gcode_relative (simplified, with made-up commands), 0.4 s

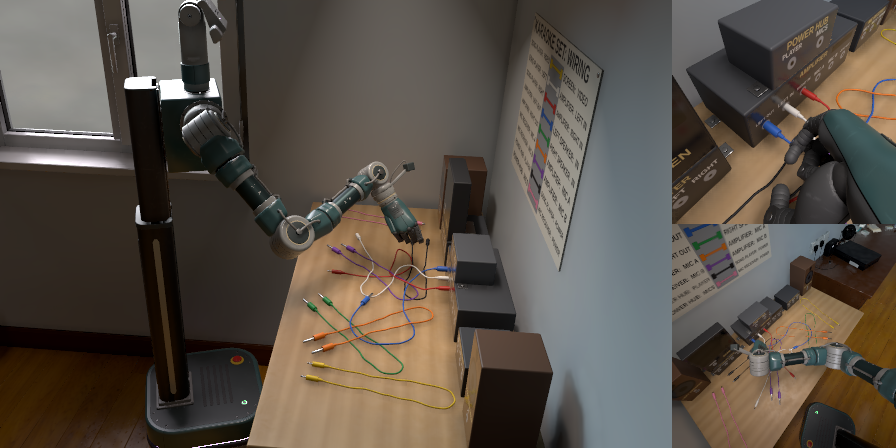R 636 -239 884, 52 16 -84, 7 -99 -14, 11, tips 17 29 106, 17 66 108, 7 44 73, -10 41 64, -22 40 57. Base. Camera -12 -1751 1767, 23 86 -46, 97 -25 2

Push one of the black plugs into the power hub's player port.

G91 G1 X42.4 Y95.7 Z-21.3 A-5.4 B-0.8 C19.8 S11.7
M100 (ring) 0.1 -1.8 2.8
